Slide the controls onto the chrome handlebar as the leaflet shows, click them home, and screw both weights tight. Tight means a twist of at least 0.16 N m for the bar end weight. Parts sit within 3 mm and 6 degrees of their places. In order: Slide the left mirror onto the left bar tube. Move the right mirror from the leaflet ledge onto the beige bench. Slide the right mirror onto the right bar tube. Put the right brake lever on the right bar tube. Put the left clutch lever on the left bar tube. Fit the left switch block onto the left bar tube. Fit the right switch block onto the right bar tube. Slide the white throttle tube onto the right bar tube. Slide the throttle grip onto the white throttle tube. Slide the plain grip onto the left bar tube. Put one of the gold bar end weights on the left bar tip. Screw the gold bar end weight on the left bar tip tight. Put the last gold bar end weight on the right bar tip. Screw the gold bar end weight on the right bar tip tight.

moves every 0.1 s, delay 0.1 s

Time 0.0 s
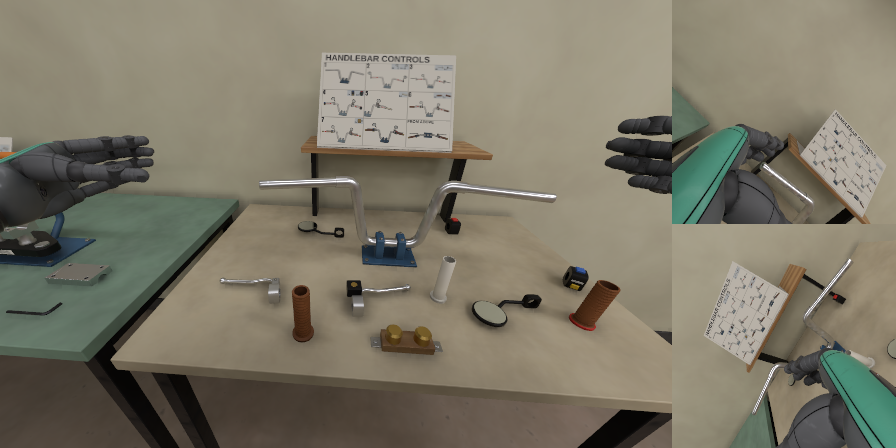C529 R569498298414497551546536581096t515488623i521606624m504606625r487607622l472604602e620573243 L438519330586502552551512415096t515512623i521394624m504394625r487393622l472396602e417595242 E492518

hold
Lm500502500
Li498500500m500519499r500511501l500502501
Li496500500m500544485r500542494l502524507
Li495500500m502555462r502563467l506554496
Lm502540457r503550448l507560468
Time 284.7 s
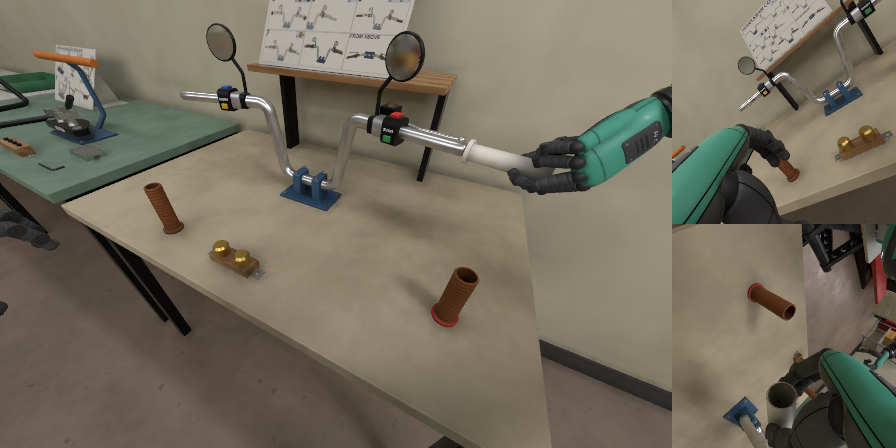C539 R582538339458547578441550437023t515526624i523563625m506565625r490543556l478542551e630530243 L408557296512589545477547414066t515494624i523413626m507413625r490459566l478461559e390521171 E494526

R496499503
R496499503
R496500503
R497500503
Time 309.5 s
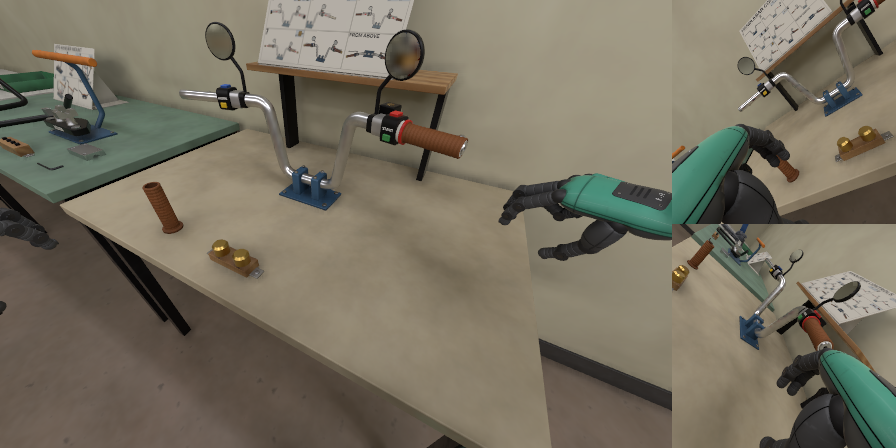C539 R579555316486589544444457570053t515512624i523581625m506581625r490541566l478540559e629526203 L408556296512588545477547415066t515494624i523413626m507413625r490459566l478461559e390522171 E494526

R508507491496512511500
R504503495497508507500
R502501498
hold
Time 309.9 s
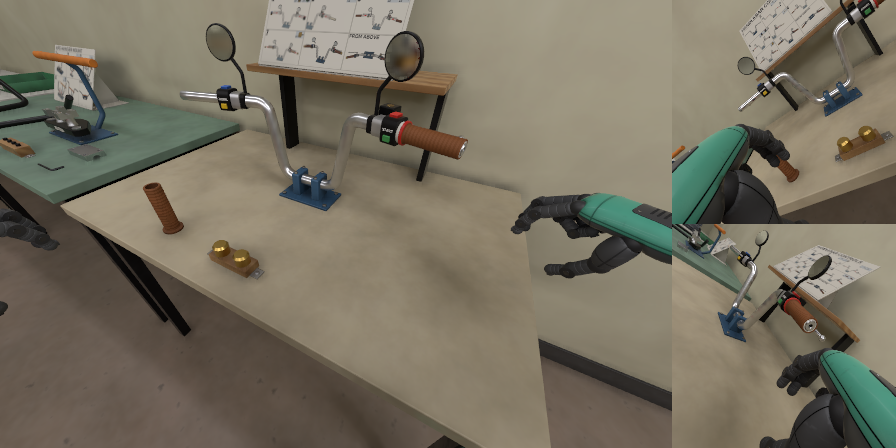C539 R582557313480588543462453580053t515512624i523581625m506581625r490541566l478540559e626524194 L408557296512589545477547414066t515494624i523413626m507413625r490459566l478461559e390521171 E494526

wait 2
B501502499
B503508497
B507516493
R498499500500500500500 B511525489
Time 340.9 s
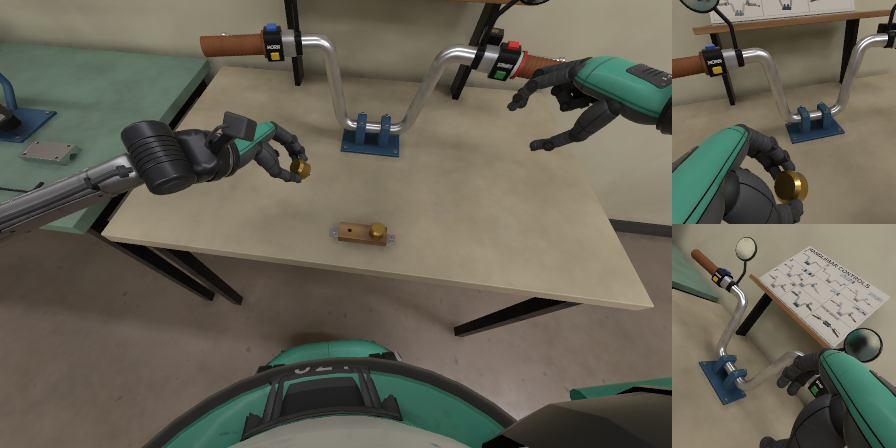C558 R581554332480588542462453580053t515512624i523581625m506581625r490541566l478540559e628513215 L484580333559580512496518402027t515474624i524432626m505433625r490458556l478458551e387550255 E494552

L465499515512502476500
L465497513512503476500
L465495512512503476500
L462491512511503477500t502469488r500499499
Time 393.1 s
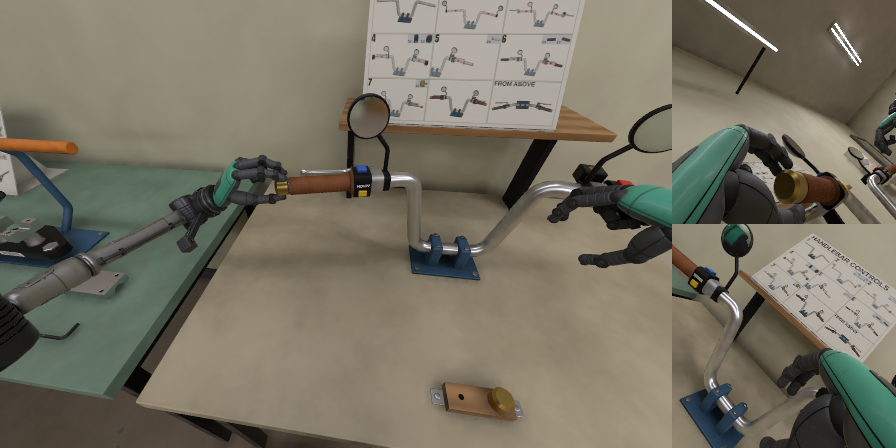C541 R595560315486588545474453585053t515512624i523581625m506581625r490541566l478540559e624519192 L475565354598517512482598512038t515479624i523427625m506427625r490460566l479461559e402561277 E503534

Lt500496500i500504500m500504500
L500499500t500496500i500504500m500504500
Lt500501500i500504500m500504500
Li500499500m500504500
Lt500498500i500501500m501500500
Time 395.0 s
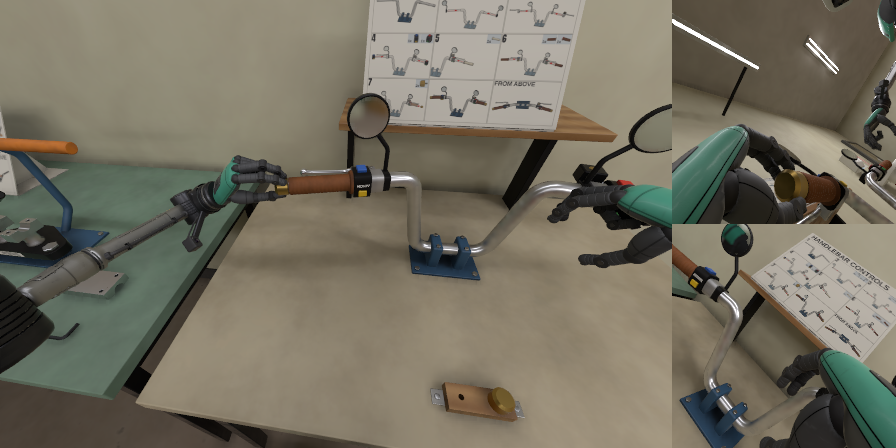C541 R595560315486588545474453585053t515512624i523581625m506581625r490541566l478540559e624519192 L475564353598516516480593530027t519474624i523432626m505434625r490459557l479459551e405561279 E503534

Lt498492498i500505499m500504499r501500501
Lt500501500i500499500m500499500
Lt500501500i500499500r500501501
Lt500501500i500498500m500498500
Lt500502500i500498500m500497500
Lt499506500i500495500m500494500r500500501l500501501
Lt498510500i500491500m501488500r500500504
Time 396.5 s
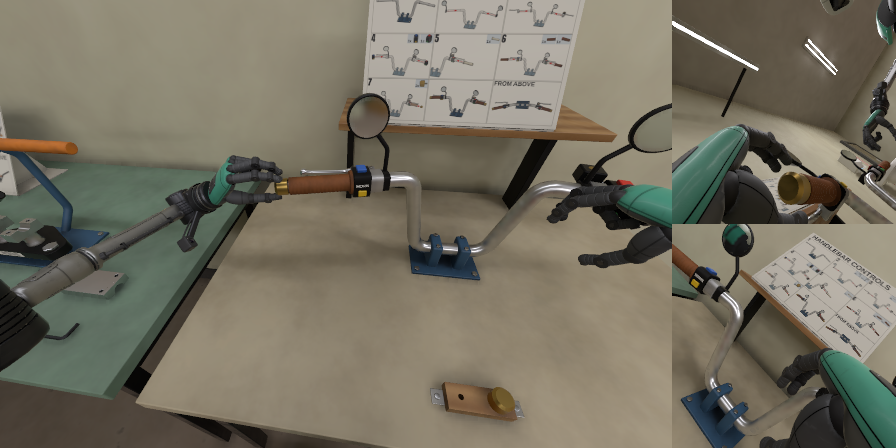C541 R595560315486589544474454585054t515512624i523581625m506582625r490541566l478540559e624519192 L471564353597516516480593531051t515486625i524421626m506420625r491461564l478460558e404560278 E503534

R496502500495497501500 L445499494497496502500
R494503499494497501500 L455498490493489505500
R492504499494497500500 L473499485488483508500
R489506498493497500500 L489498480486479509500
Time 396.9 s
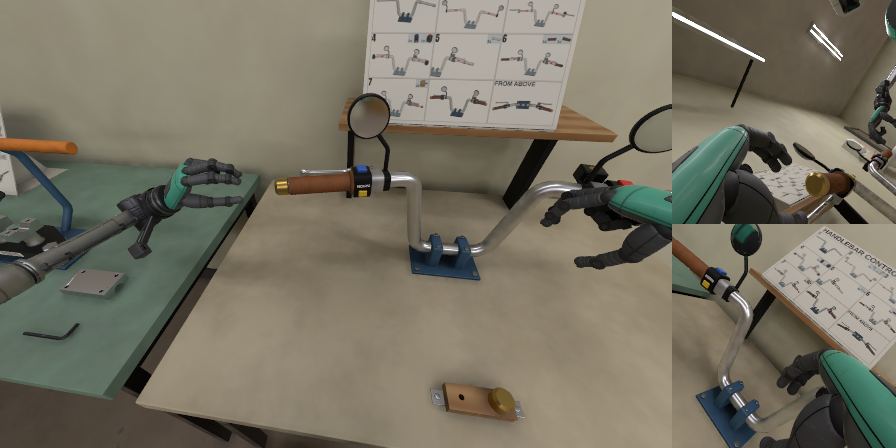C541 R593562314483592536471460587054t515512624i523581625m506582625r490541566l478540559e626520194 L452565350594522525472594522051t515486625i524421626m506420625r490460566l479460560e395557270 E503534

R487507498492496501500 L499499477486479509500
R485508499491496501500 L504500477485479509500
R484510499491496500500 L505501479485478509500
R482511499491496499500 L502502481485478510500
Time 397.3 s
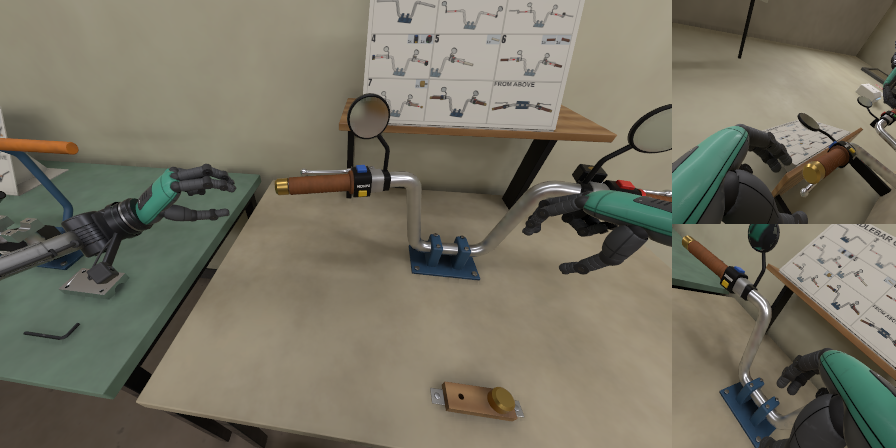C541 R587565314481595524466470589054t515512624i523581625m506582625r490541566l478540559e628521200 L450565342579541545458590491051t515486625i524421626m506420625r490460566l479460560e379545249 E503534

R481510498490496499500 L499503483485479510500
R480510498490497499500 L495503486484479509500
R481510498491498499500 L492503489484479509500
R481511498491498498500 L488503492485480510500e500480472
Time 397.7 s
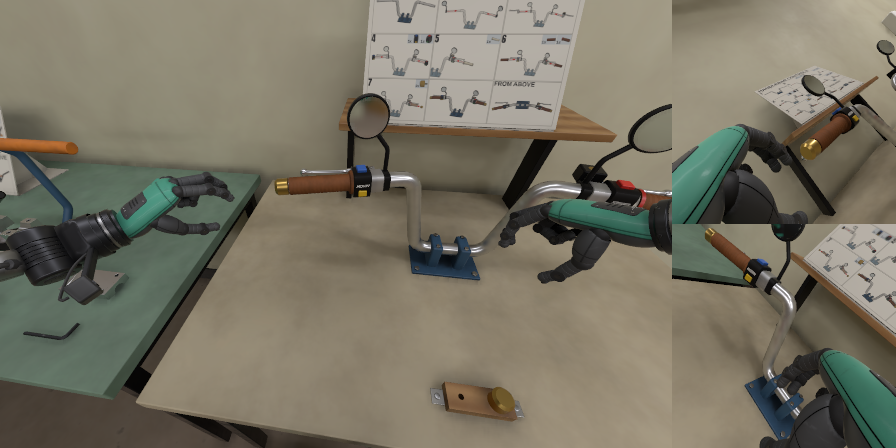C541 R579570312481598510462483591054t515512624i523581625m506582625r490541566l478540559e630523208 L448567337557562555454579459051t515486625i524421626m506420625r490460566l479460560e375528234 E503534

R482509498492498498500 L483502495485480510500
R484508499493498498500 L478499498485481510500
R486507499494499498500 L475497499484482509500
R488507499494499498500 L465490503486484508500e501499486
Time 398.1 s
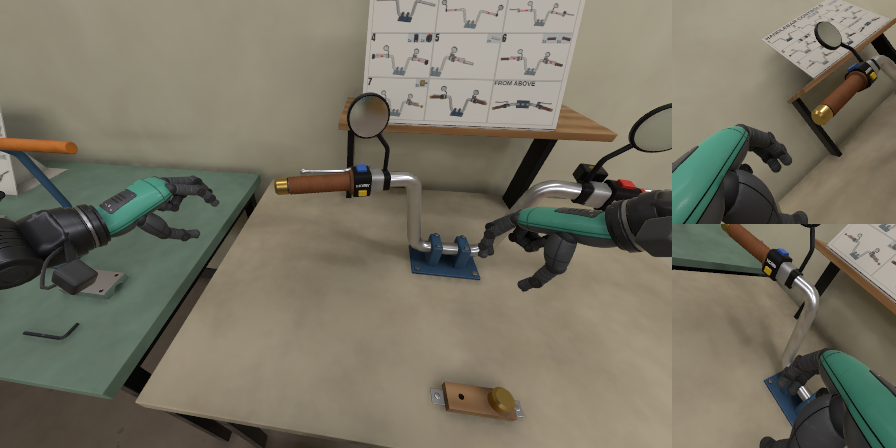C541 R572573311483599499459494591054t515512624i523581625m506582625r490541566l478540559e631526216 L440567335532579552460561431051t515486625i524421626m506420625r490460566l479460560e375524223 E503534

R489506499495500498500 L456483506489488507500e502490489
R490504499496500498500 L459479505493494505500
R491504499497500498500 L470478503497499502500
L483484501
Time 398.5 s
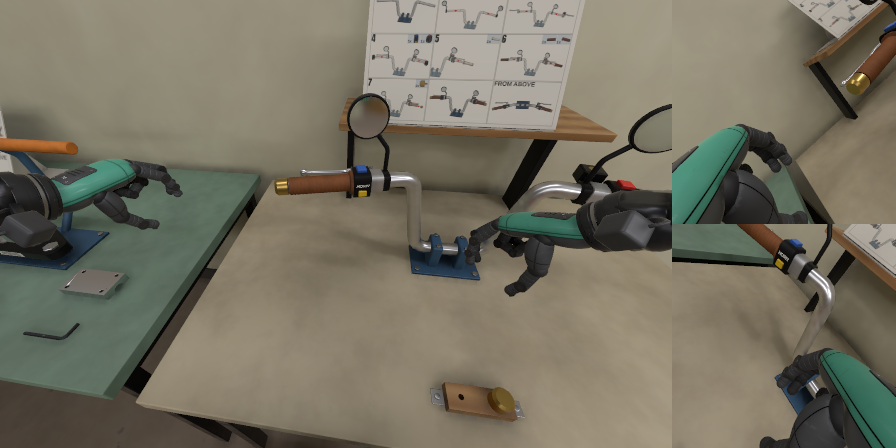C541 R567576311486599492459502591054t515512624i523581625m506582625r490541566l478540559e632530223 L424561336518588544466547419051t515486625i524421626m506420625r490460566l479460560e376522218 E503534

R498501500 L493493500
L499499500
hold
hold
B497496492
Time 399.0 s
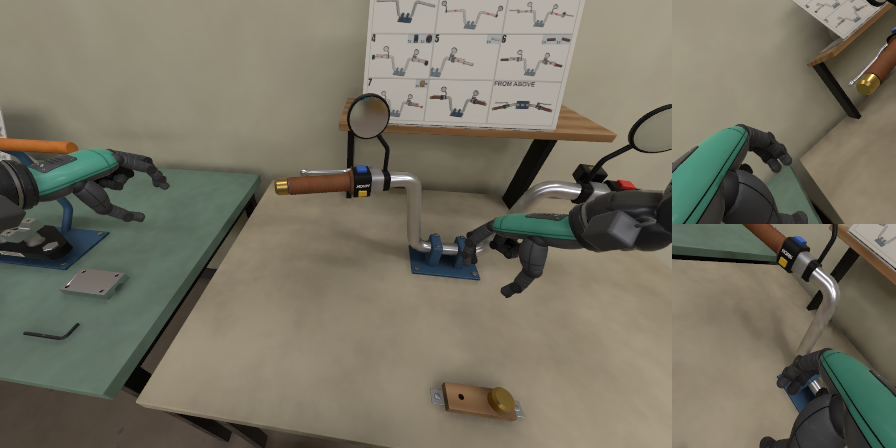C541 R567577311486599491459503591054t515512624i523581625m506582625r490541566l478540559e632531224 L420558337518588544466547419051t515486625i524421626m506420625r490460566l479460560e376522217 E503534

B492487477
B485477459
B480470446
B477467439
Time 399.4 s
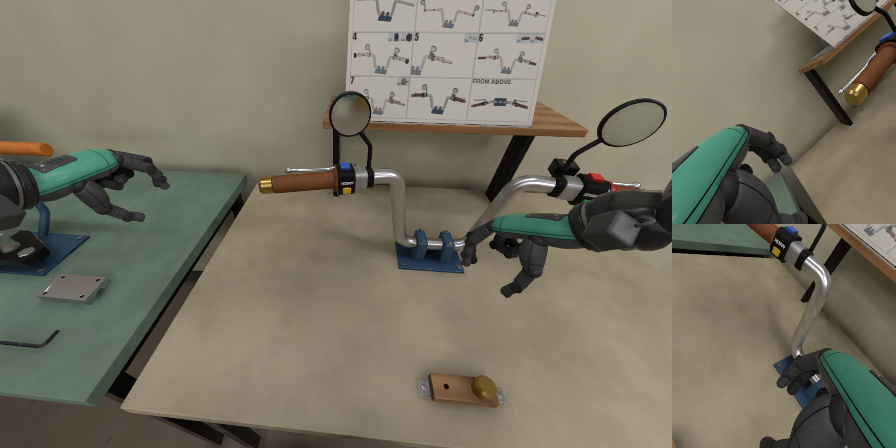C541 R567577311487599490459503591054t515512624i523581625m506582625r490541566l478540559e635531220 L421559336519588544466547419051t515486625i524421626m506420625r490460566l479460560e379522217 E503534

B477467439
B480472447
B486480461
R496499501 B493489479
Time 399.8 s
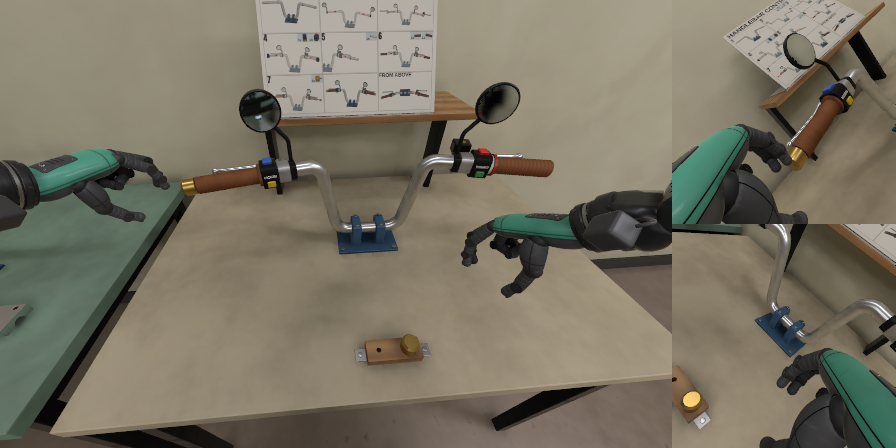C541 R566577311486599491459502591054t515512624i523581625m506582625r490541566l478540559e631531225 L420558337518588544466547419051t515486625i524421626m506420625r490460566l479460560e375522217 E503534

hold
hold
hold
hold
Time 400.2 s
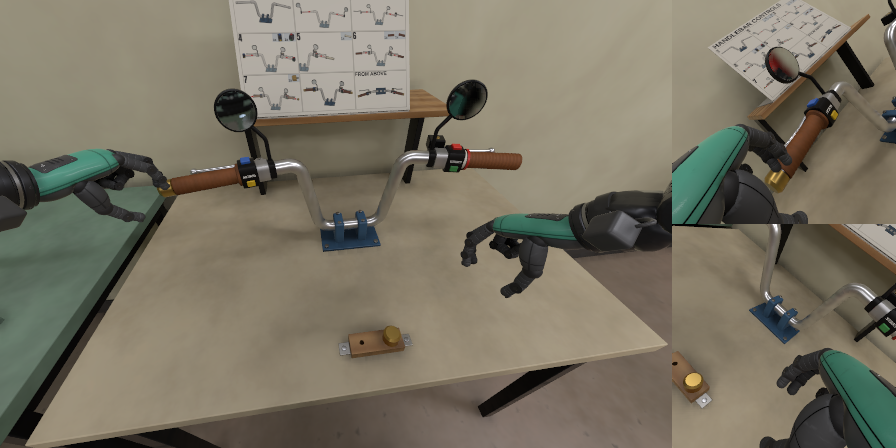C541 R567577311486599491459503591054t515512624i523581625m506582625r490541566l478540559e632531224 L421559337518588544466547419051t515486625i524421626m506420625r490460566l479460560e376522217 E503534

hold
R489505498496501497500
R474511498492502494500
R458515498490504491500
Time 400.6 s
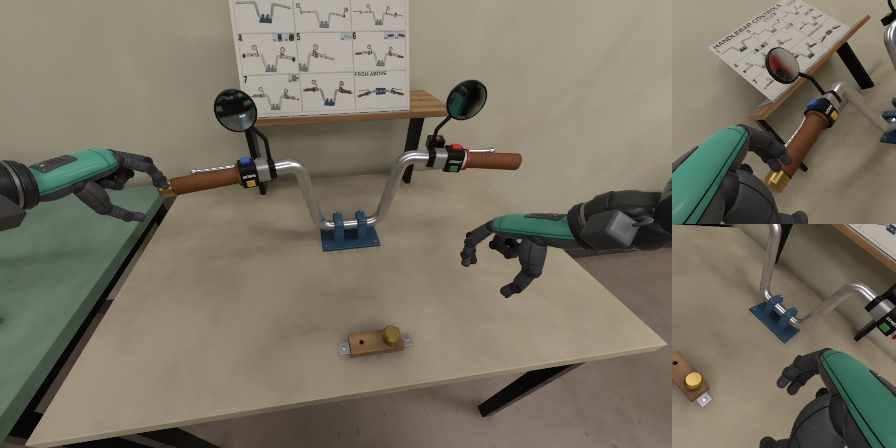C541 R565577311488599489459505591054t515512624i523581625m506582625r490541566l478540559e631532227 L420558337518588544466547419051t515486625i524421626m506420625r490460566l479460560e376522217 E503534

R449514497491507489500
R443512495494510489500
R442512493498512491500
R451522492502512493500e467522549
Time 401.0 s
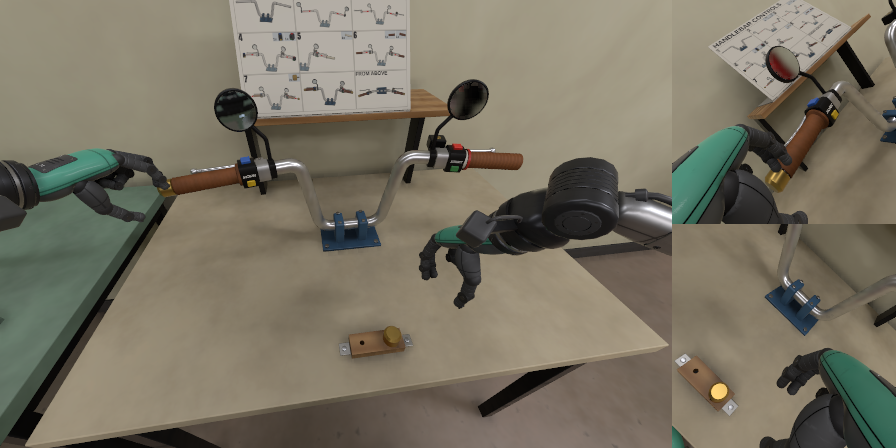C541 R546583309499597477470522593054t515512624i523581625m506582625r490541566l478540559e625544251 L421559337518588544466547419051t515486625i524421626m506420625r490460566l479460560e376522217 E503534

R464532492503511496500
R480534493503508498500
R491529494502505499500
R498517496
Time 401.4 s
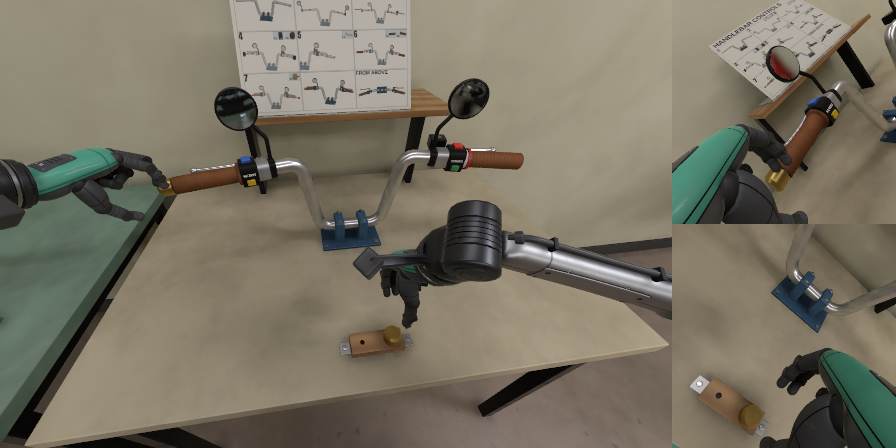C541 R531594306502598479486521597054t515512624i523581625m506582625r490541566l478540559e614553265 L421558336518588544466547419051t515486625i524421626m506420625r490460566l479460560e376522216 E503534

hold
R500500500
hold
R500502500
R502512500
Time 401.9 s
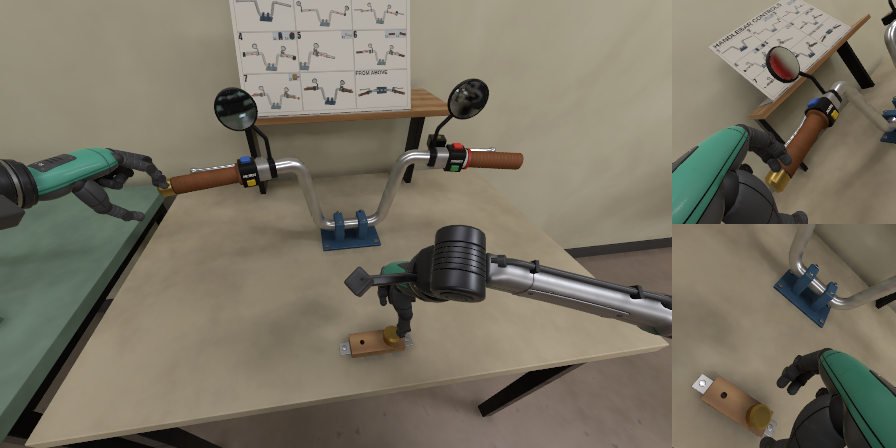C541 R530599305503598480488520597054t515512624i523581625m506582625r490541566l478540559e613555265 L421558337518588544466547419051t515486625i524421626m506420625r490460566l479460560e376522217 E503534

R503524499500501500500
R503533498
R503534498500501500500
R503530498500501500500
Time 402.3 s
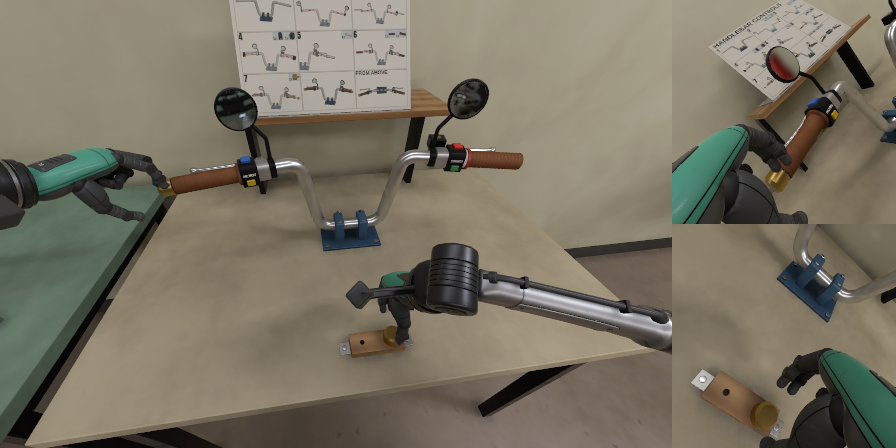C541 R531607305503598480488521597054t515512624i523581625m506582625r490541566l478540559e613558262 L421558337518588544466547419051t515486625i524421626m506420625r490460566l479460560e376522217 E503534

R503523498
R501513499
R500504500
hold
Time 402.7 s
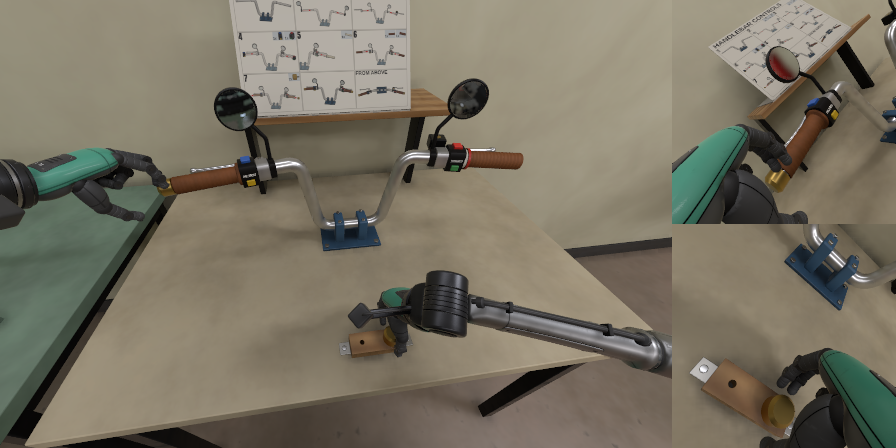C541 R532617305503598480489521597054t515512624i523581625m506582625r490541566l478540559e613561260 L421558337518588544466547419051t515486625i524421626m506420625r490460566l479460560e376522217 E503534

hold
Rt500505500i500495500m500495500
hold
Rt500505500i500495500m500495500
Rt500504500i500495500m500495500
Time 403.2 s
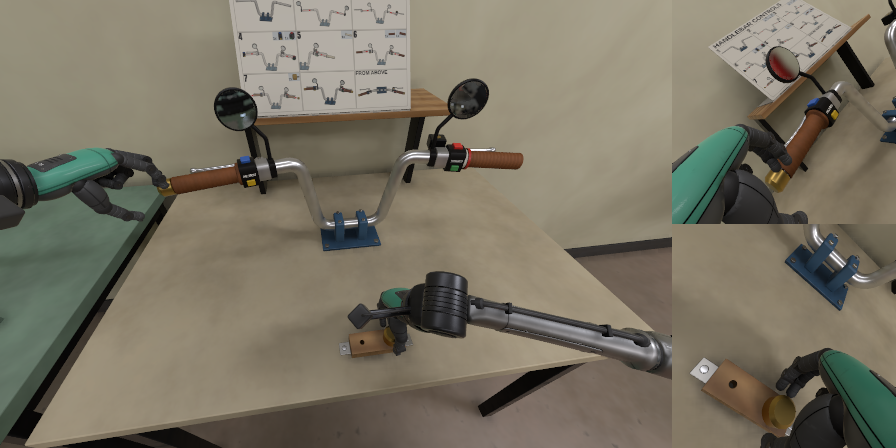C541 R532618305503598480489521597046t515516624i523577625m506577625r490541566l478540559e613561260 L421558337518588544466547419051t515486625i524421626m506420625r490460566l479460560e376522217 E503534

Rt500504500i500495500m500496500
Rt500504500i500495500m500496500
Rt500504500i500495500m500496500
Rt500504500i500495500m500496500
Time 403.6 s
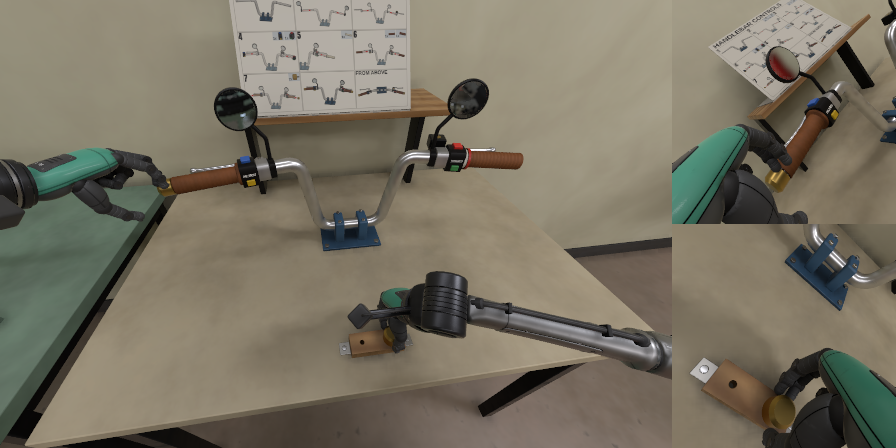C541 R532617305503598480489521597035t515521624i523571625m506572625r490541566l478540559e613561260 L421558337518588544466547419051t515486625i524421626m506420625r490460566l479460560e376522217 E503534

Rt500504500i500495500m500501500
Rt500504500i500499500m500502500
Rt500511497i499493498m500495498r500500499
Rt502523493i499487496m500487496r500500497l500500498
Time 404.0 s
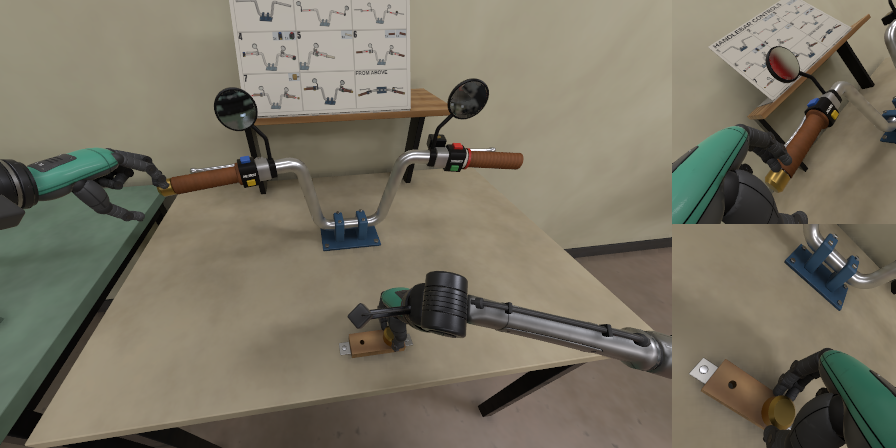C541 R532617305503598480489520597030t515525624i524569626m506571625r490541566l478540559e613561260 L421558337518588544466547419051t515486625i524421626m506420625r490460566l479460560e376522217 E503534

Rt503532488i498481494m499483494l501500497
Rt503530489i498481494m499485495r500500497
Rt503530489i497480494m499484495r500500497l501501498
Rr500500497l500500498
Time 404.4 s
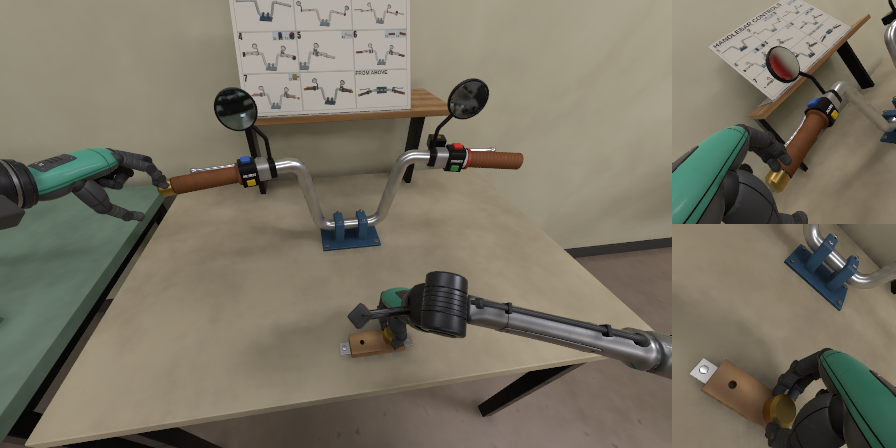C541 R532617305503598480489520597026t515527624i524567625m506569625r490540563l479540556e613561260 L421558337518588544466547419051t515486625i524421626m506420625r490460566l479460560e376522217 E503534

Rr500500497l500500498
hold
Rt503531488i498482494r500501497l500501498
R501493499
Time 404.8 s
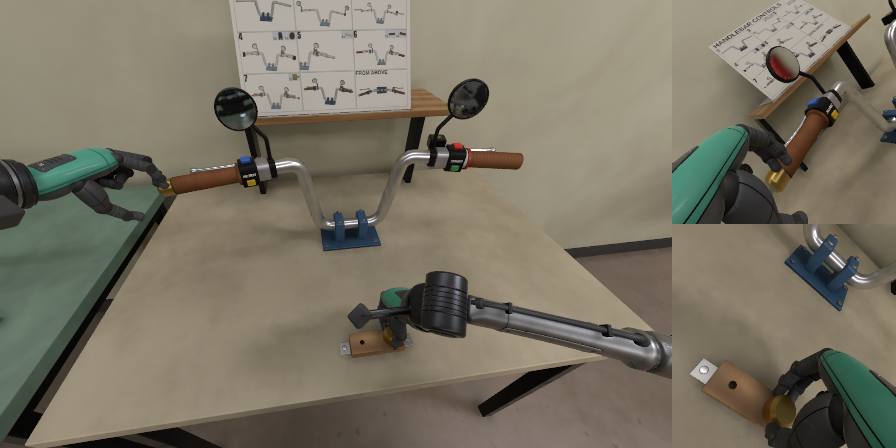C541 R532617305503598480489520597026t515526624i523567626m505568625r490540560l479540554e613561260 L421558337518588544466547419051t515486625i524421626m506420625r490460566l479460560e376522217 E503534

R501478500e502489504
R500460504503497501500r500501498l500501498
R499446510508493501500
R497439516513488501500
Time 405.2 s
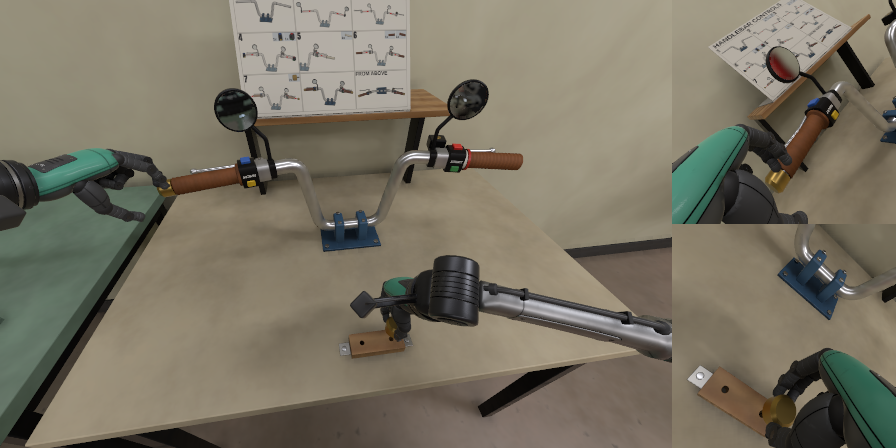C541 R532607306502598483486517598026t515527624i524567626m505568625r490542557l478541552e614558261 L421558337518588544466547419051t515486625i524421626m506420625r490460566l479460560e376522217 E503534

R496437523517485501500r499501499
R495438527520483500500e506477502
R496440529521483499500e505478502
R496442528522484497500e504481502
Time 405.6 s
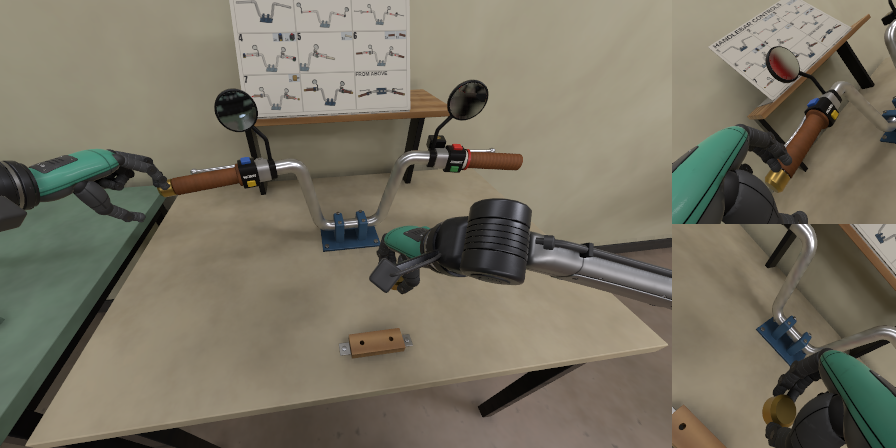C541 R530582316503600508466493594026t515527624i524567626m505568625r490543556l478542551e617550262 L421559337518588544466547419051t515486625i524421626m506420625r490460566l479460560e376522217 E503534

R496446527522484496500e502485502
R496449526522485494500e502486502
R497454525521486493500
R498461520519489494500
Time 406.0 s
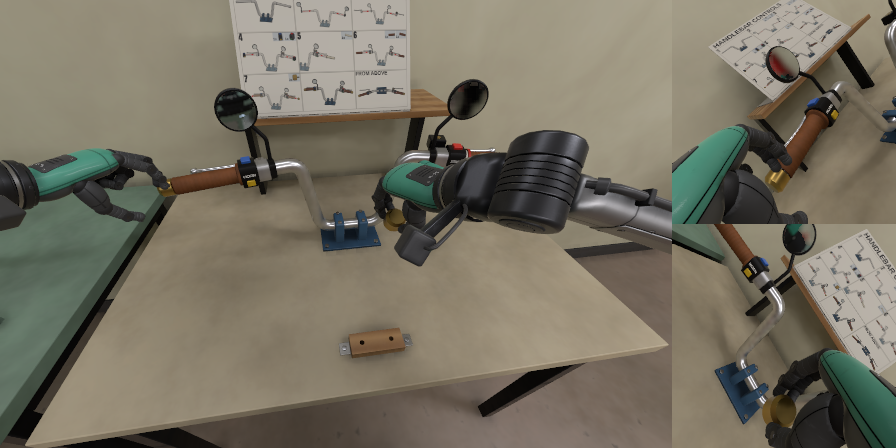C541 R529557330506590542442469575026t515527624i524567626m505568625r490543556l478542551e618541263 L421558337518588544466547419051t515486625i524421626m506420625r490460566l479460560e376522217 E503534

R499471515515491495500
R499482509510495496500
R500491504505498498500
hold
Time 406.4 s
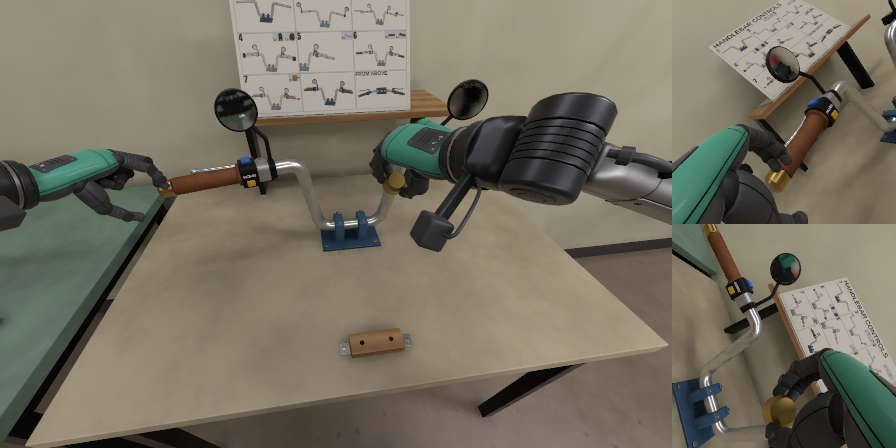C541 R528548335507583556434462565026t515527624i524567626m505568625r490543556l478542551e618540264 L421558337518588544466547419051t515486625i524421626m506420625r490460566l479460560e376522217 E503534

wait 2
Rt503530489m500484493
hold
B501495501
B503486505
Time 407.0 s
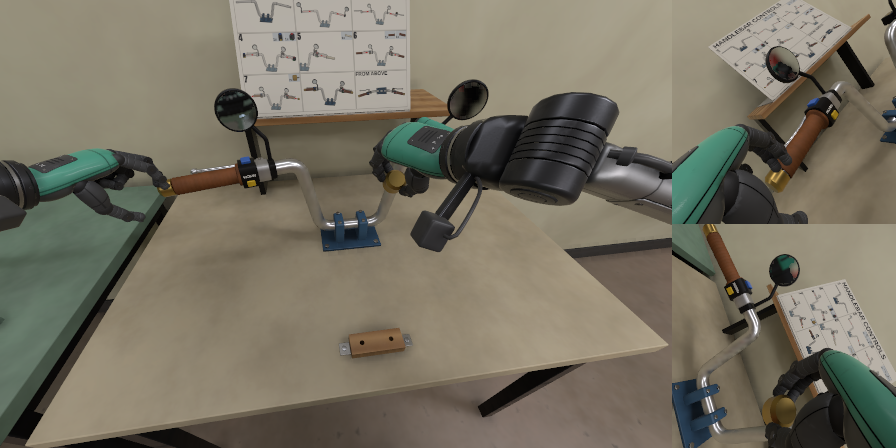C541 R528548335507583556434461565026t515526624i524567626m505568625r490543556l478542551e618540263 L421558337518588544466547419051t515486625i524421626m506420625r490460566l479460560e376522217 E503534

B505474509
R505500501 B506464512
B508455515
B510447519
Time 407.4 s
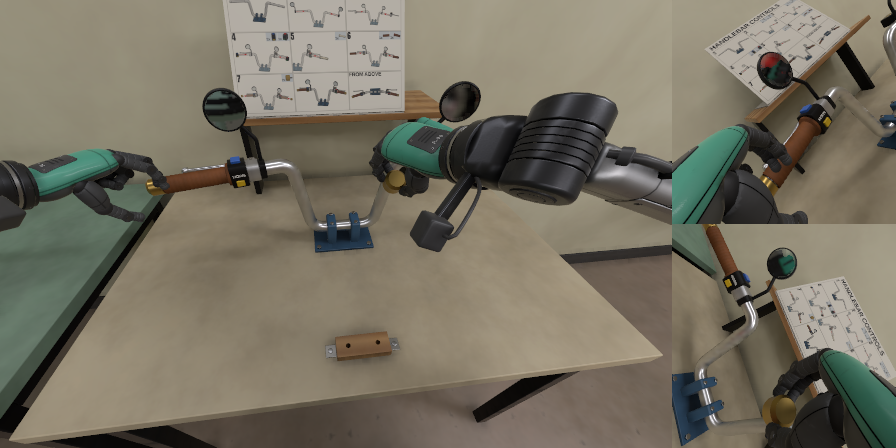C541 R529548335507583556434462565026t515526624i524567626m505568625r490543556l478542551e616540263 L421559337518588544466547419051t515486625i524421626m506420625r490460566l479460560e374522217 E503534

B511440522
B512435523
B513432524
B514430524
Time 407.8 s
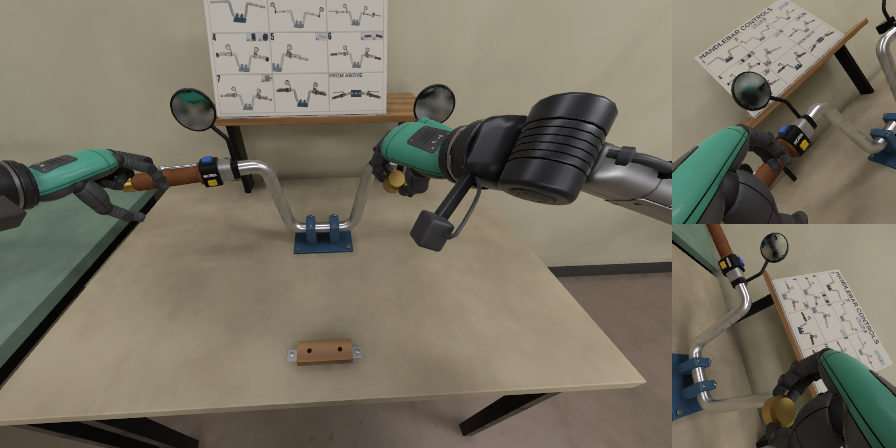C541 R529548335507582556434461565026t515526624i524567626m505568625r490543556l478542551e615540262 L421559337518588544466548419051t515486625i524421626m506420625r490460566l479460560e373522217 E503534

B513431524
B513433524
B512437523
B511442521
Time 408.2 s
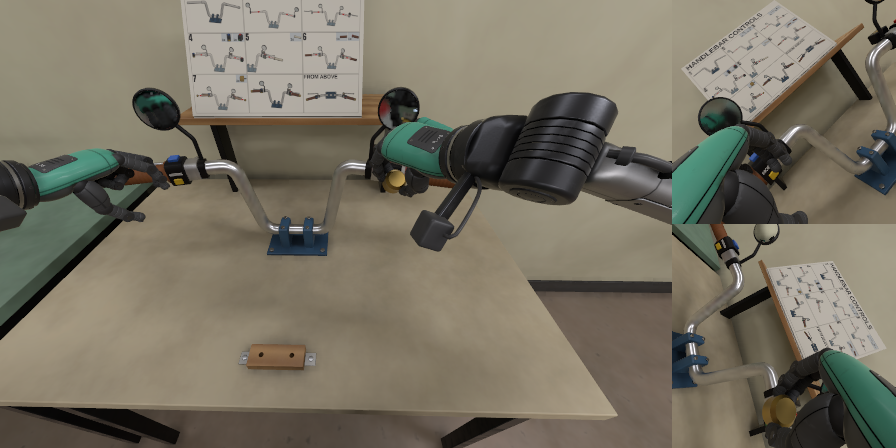C541 R528548335507583556434461565026t515526624i524567626m505568625r490543556l478542551e618540264 L420558337518588544466547419051t515486625i524421626m506420625r490460566l479460560e376522217 E503534

B509449518
B508457515
B506467511
B504478507
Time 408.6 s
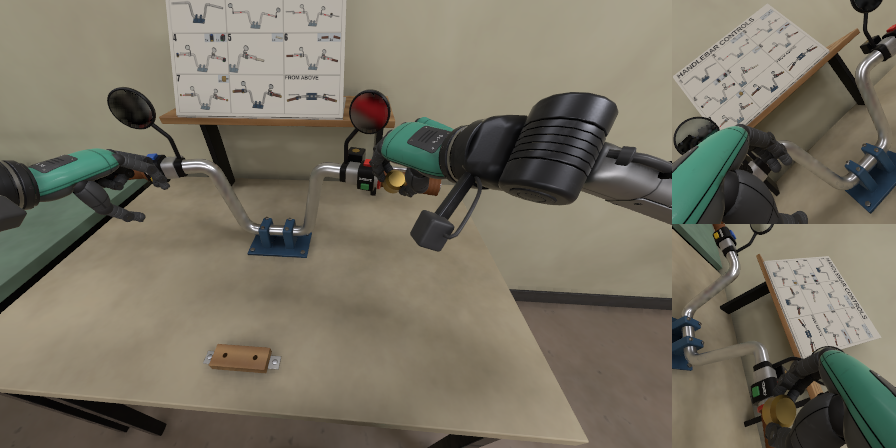C541 R528548335507583556435461565026t515526624i524567626m505568625r490543556l478542551e616540263 L420558337518588544466547419051t515486625i524421626m506420625r490460566l479460560e373522217 E503534

B502489504
hold
hold
R498499499
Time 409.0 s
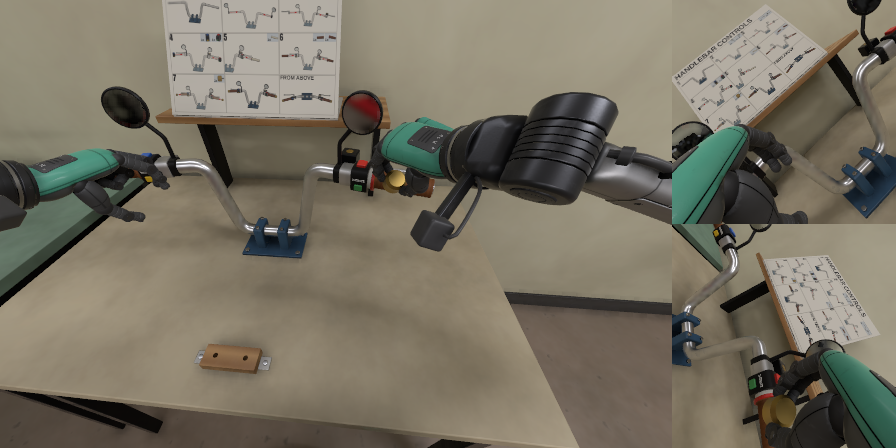C541 R528548335507583556434461565026t515526624i524567626m505568625r490543556l478542551e618540264 L421558337518588544466547419051t515486625i524421626m506420625r490460566l479460560e376522217 E503534

hold
hold
hold
hold
